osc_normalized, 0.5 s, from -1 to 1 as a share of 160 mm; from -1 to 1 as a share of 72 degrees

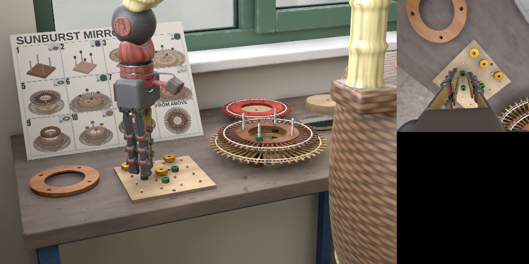R 390 429 46, 1 0 -100, 80 -60 1, 22. Camera -647 569 474, 92 -23 -33, -25 -97 -3

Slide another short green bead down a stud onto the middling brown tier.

[0.005, 0.002, -0.028, 0.000, 0.000, 0.000, 0.67]
